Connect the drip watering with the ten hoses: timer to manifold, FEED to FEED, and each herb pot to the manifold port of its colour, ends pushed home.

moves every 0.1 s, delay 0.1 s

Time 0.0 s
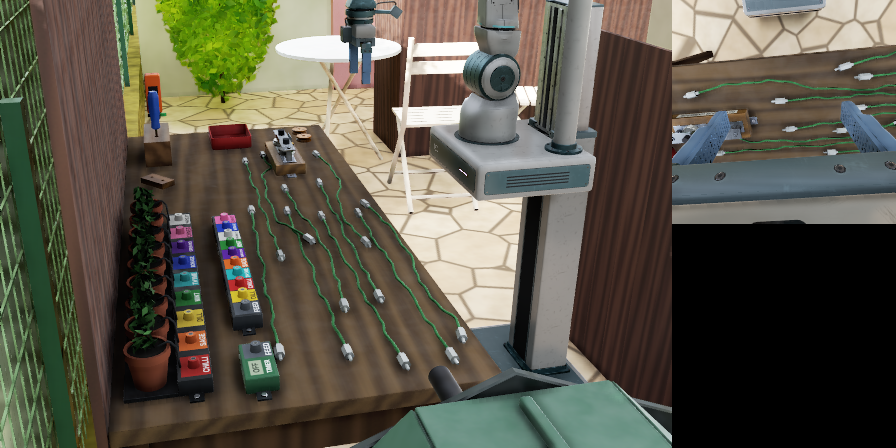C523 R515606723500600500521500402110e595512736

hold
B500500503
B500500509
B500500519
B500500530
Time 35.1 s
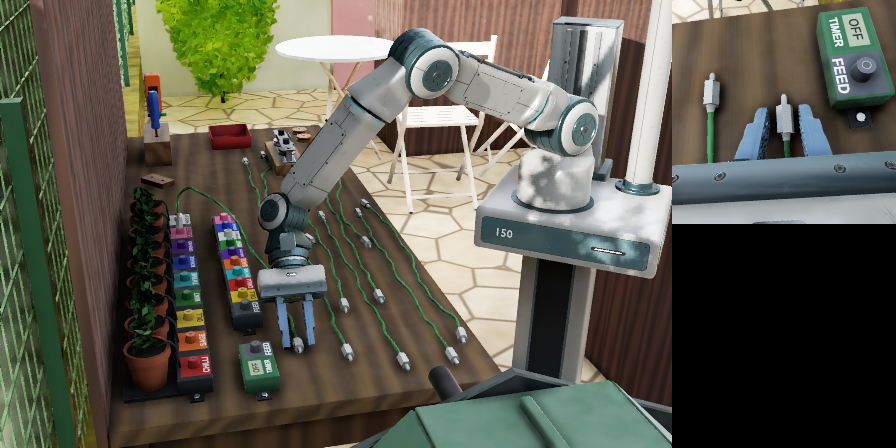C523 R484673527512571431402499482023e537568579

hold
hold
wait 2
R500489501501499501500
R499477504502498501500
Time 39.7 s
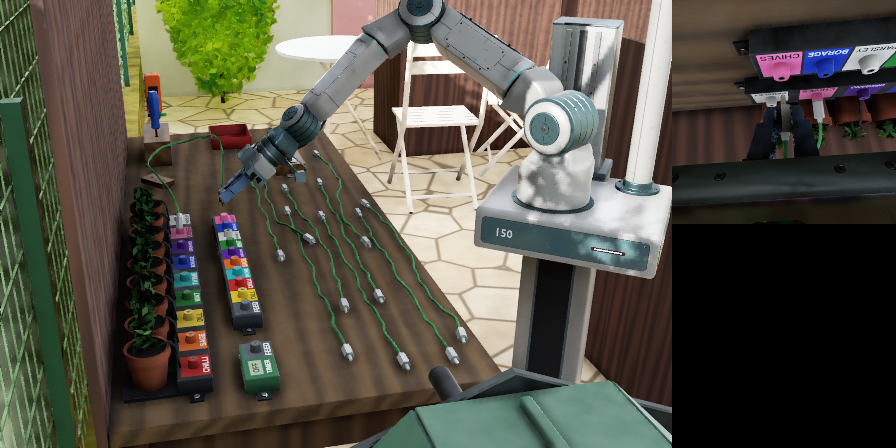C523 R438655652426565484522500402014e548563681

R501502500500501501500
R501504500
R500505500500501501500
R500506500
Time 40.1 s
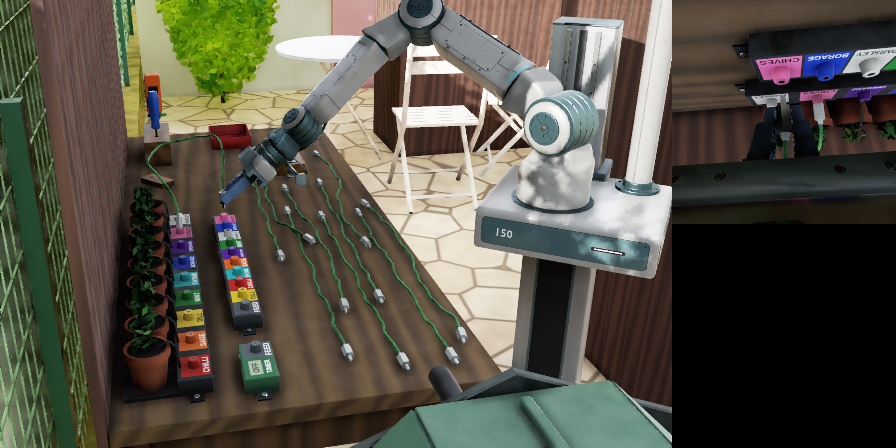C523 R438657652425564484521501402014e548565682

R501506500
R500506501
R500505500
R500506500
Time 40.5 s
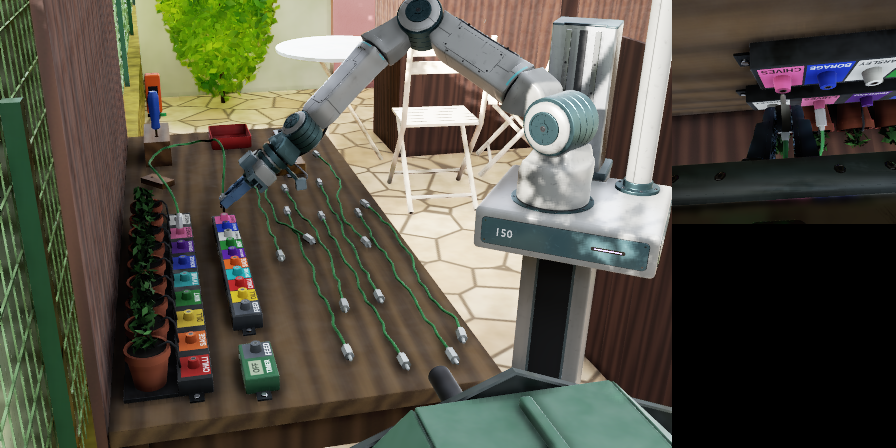C523 R438659652425564485520501402014e548567684

R500506500
R500506500
R500507500
R500509500
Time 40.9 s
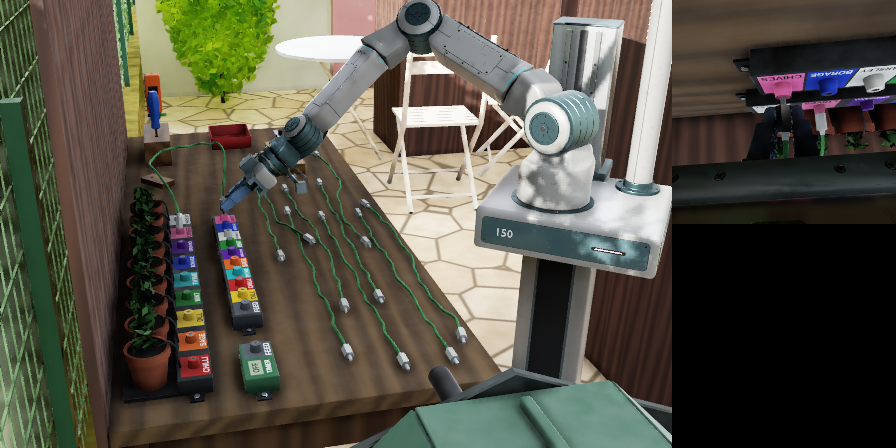C523 R438661652424564485521501402014e548570685

R500510500
R500511500
R500513500
R500515500
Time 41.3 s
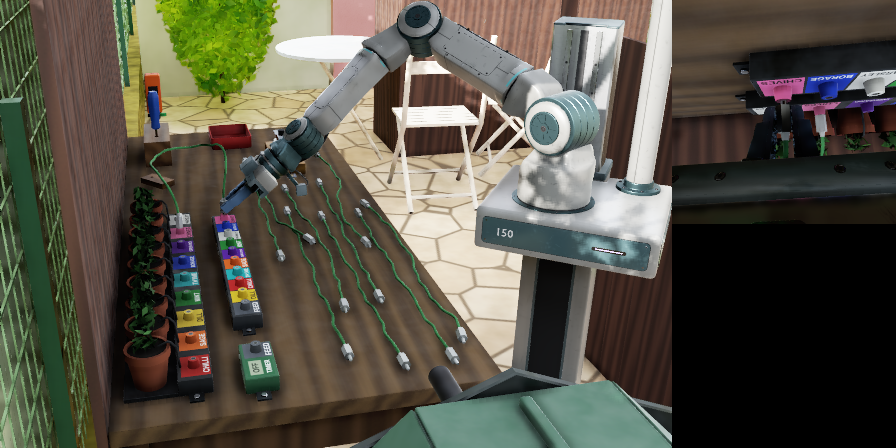C523 R438662652424563485521501402014e548572686

R500517500
R500519500
R500521500
R500523500
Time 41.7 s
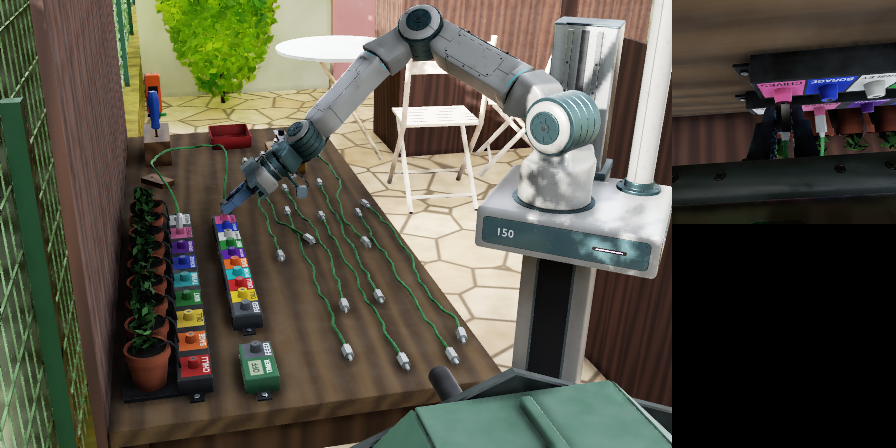C523 R439662652423561484521501402014e548574688

R500524500
R498502500500500500500
hold
hold
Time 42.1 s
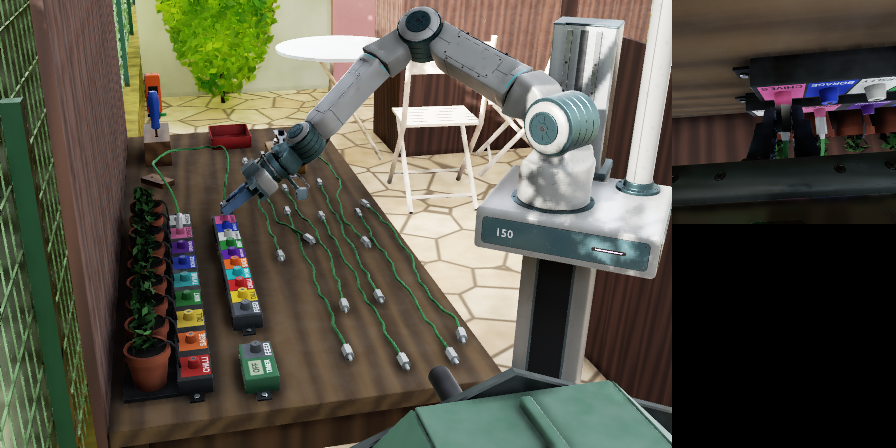C523 R438663652422561484521501402014e548575689

hold
hold
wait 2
R498500500
R498499500
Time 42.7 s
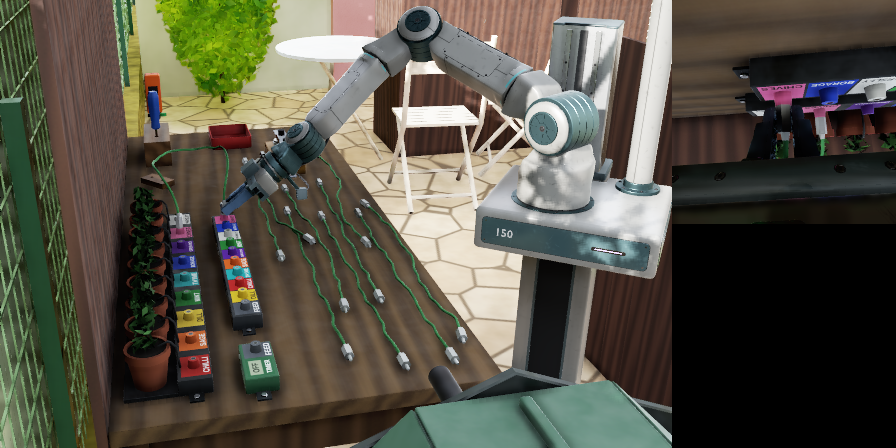C523 R438663652423561484521501402014e548575688

R498498500
hold
hold
R500500500500500500500
hold
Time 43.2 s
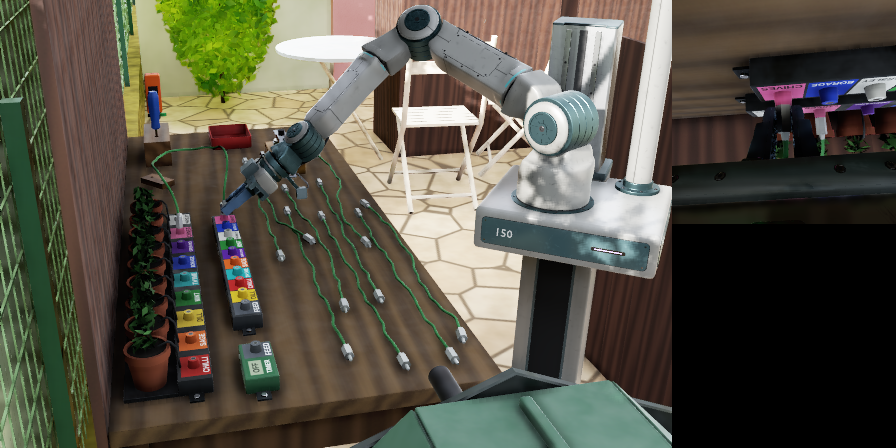C523 R438663652423562484521501402014e548574688

hold
hold
R500500500500500500515
hold
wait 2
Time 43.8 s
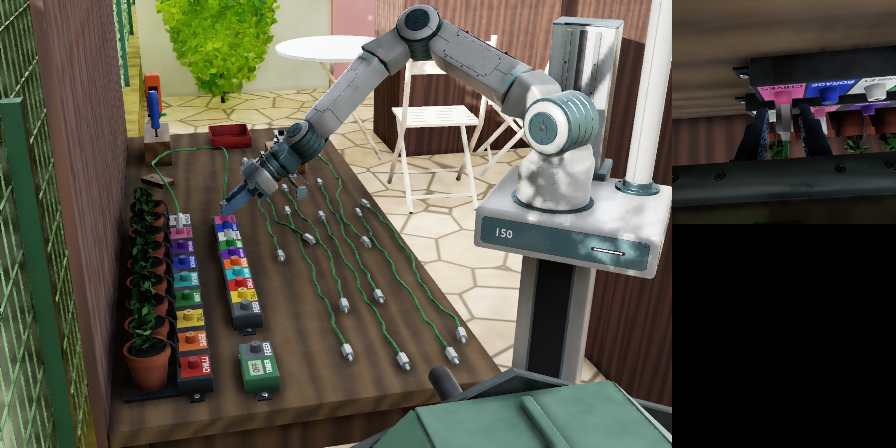C523 R438663652423562484521501402029e548574688

R501498500
R504495501
R507492502
R508491502
R509492502500501500500
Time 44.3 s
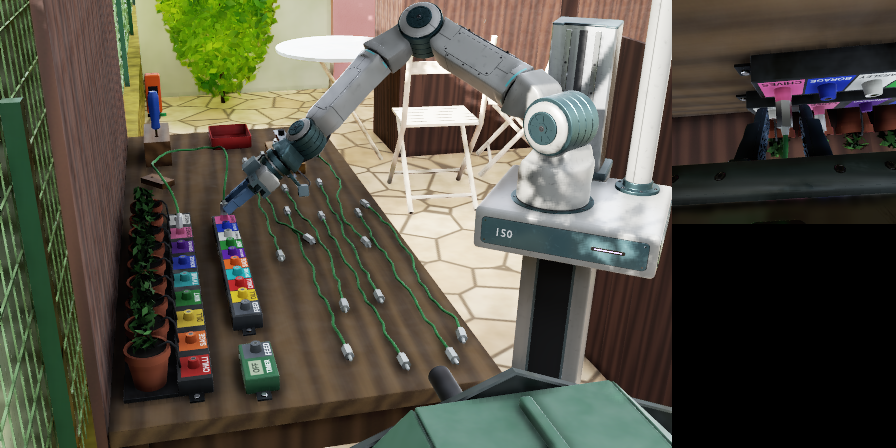C523 R440661652423562484521501402029e550572688

R509492503500502499500
R510493502501504495500
R511495503502508489500
R511497502502511486500
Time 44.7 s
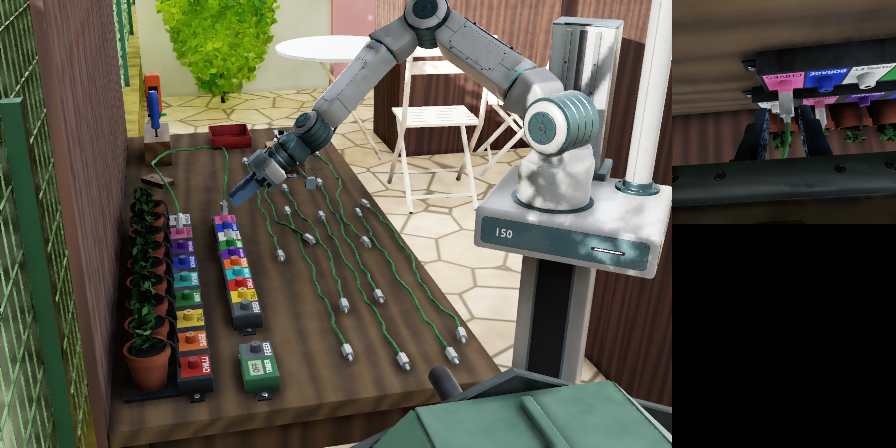C523 R444658654424564487517501402029e552565686

R508496503502511489500
R506497503501509491500
R506499503500508491500
R506498501501507491500
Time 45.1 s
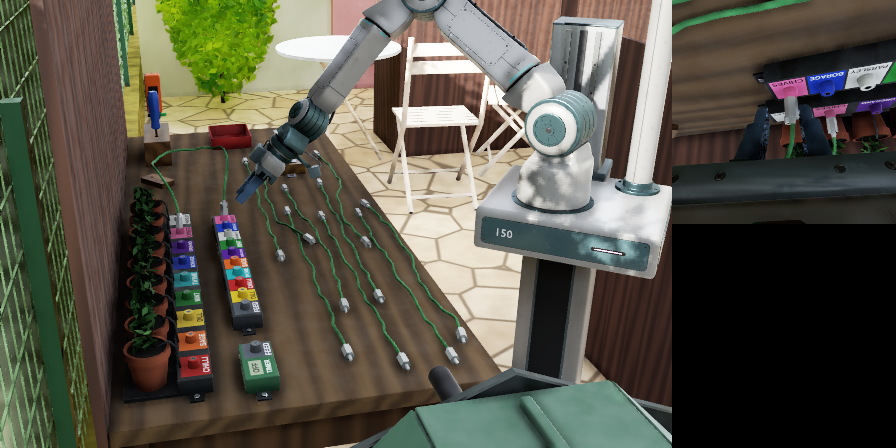C523 R448657655435576499503501400029e546549663

R506497501501507491500
R505496501500508492500
R505495501499509492500
R507497502500509491500
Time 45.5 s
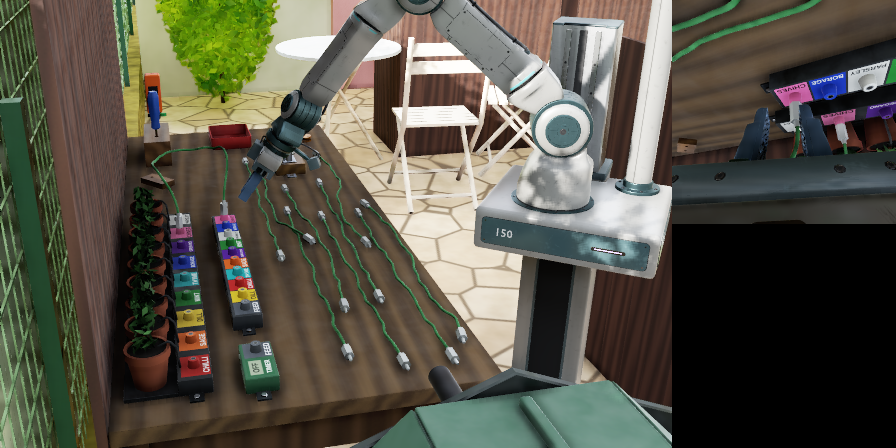C523 R450655654445583504493500400029e541543635

R509497501499509489500e493510454
R511497500498513485500e492514458
R514496500497516482500
R515496497496517481500
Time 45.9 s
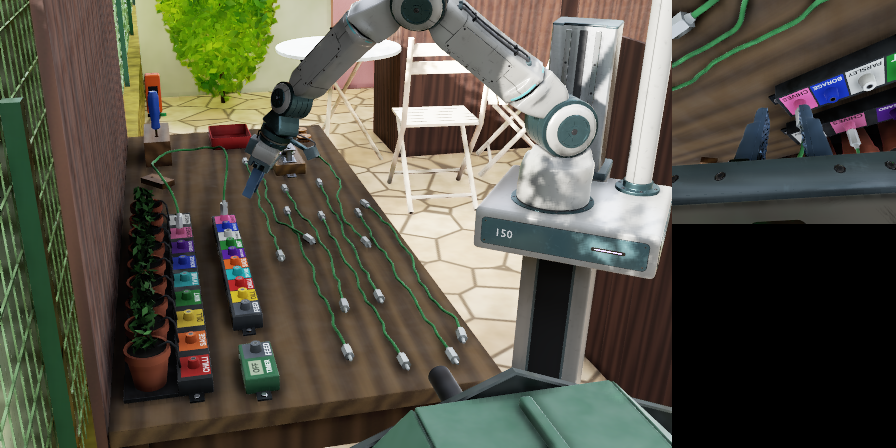C523 R453653654460591509478500403029e538547615

R515498495494518482500
R514500492492518482500
R513502490491517483500
R512503489490517483500
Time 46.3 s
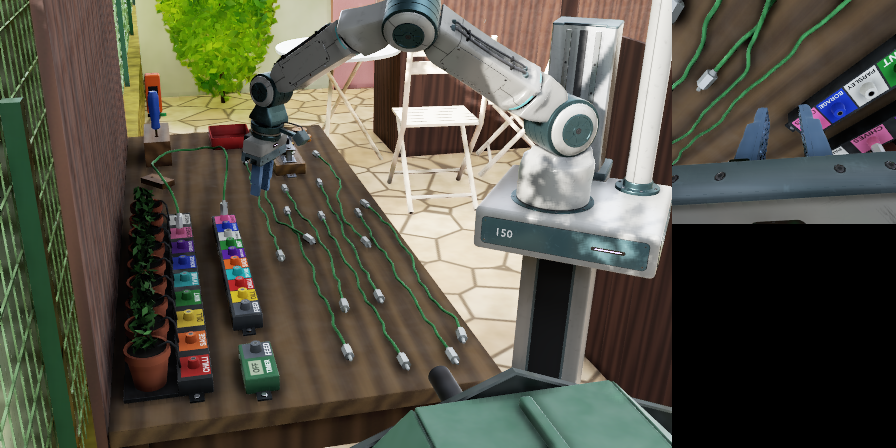C523 R459652652488599507454500411029e534554607

R511504487489517484500
R509504486488517485500
R508504486487517486500
R507505486486516487500
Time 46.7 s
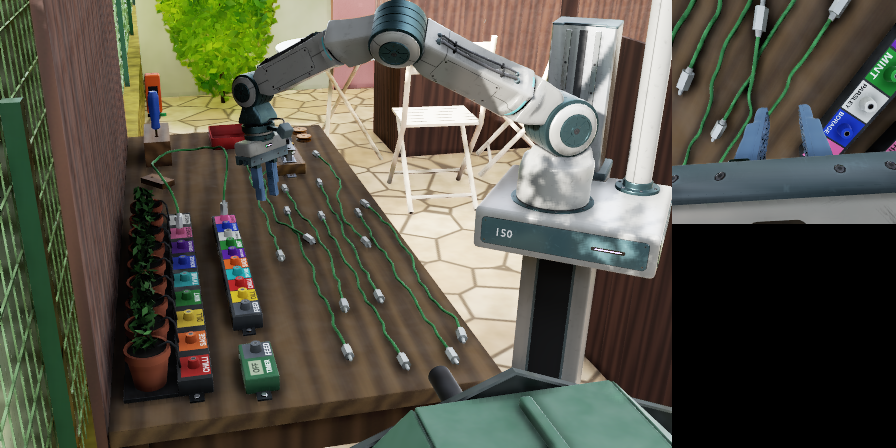C523 R464653646511599491433501426029e528562611

R506505486485516488500
R505505485484517488500
R505504486483517489500
R504505486483517491500
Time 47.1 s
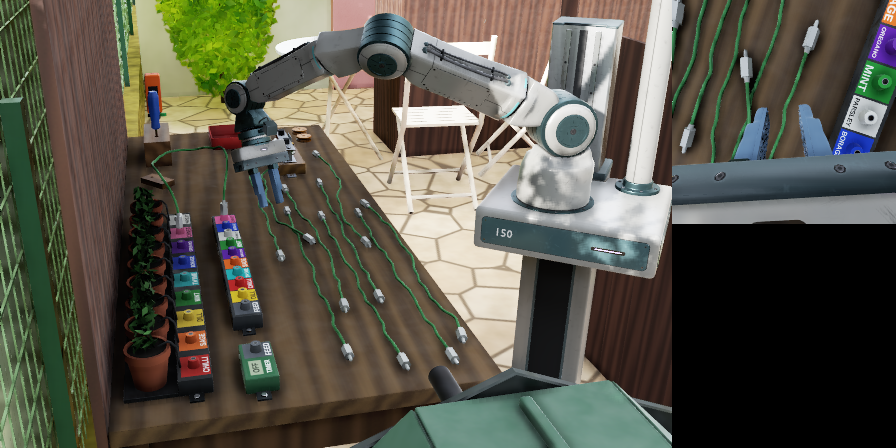C523 R467656640524591465417501444029e524569620

R502505486483517492500
R501505486483517493500
R501506488485515495500
R501506490489510497500
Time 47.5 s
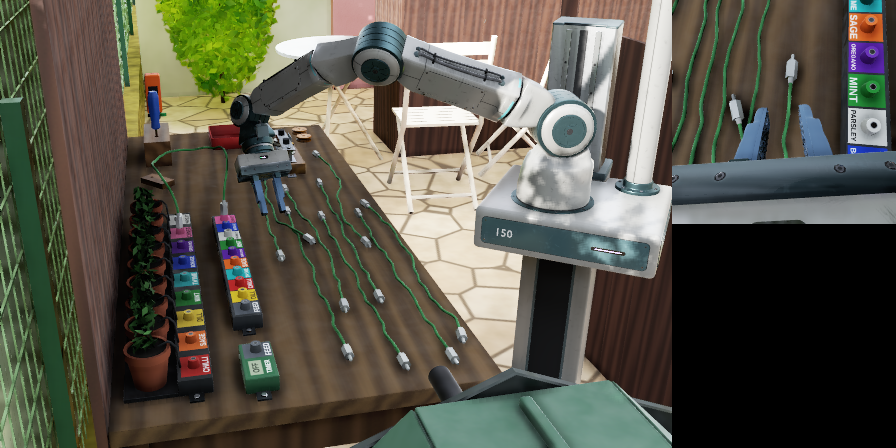C523 R468658634522576438406500467029e522574629

R501506492493506498500
hold
hold
hold
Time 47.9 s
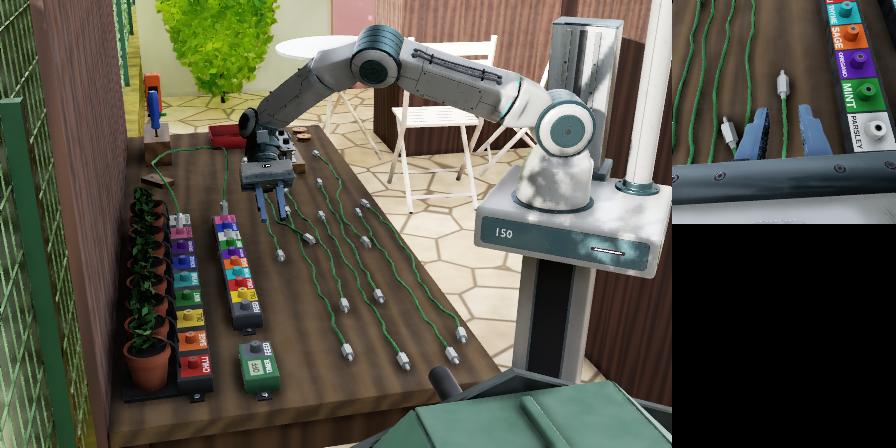C523 R468660631517567428403500477029e521576632

R504505489e500499489
R507510476500500501500
R508514469
R508516470
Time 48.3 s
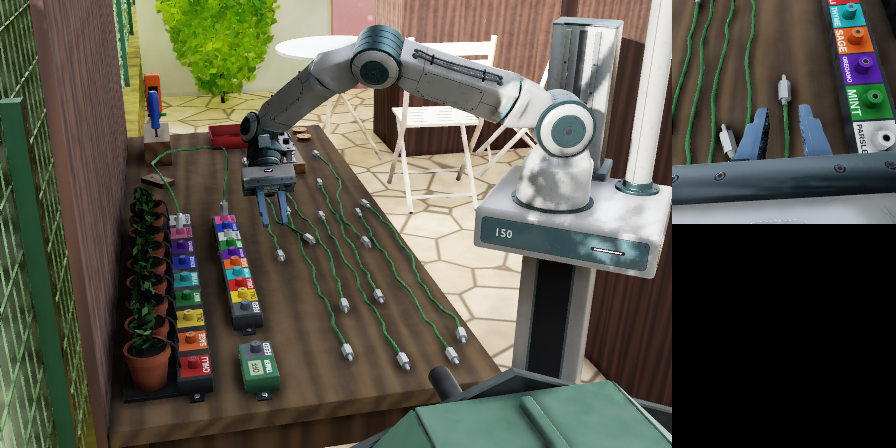C523 R469662626517567428403500477029e522575628

R507519477
R505519482
R503516490
R501512495
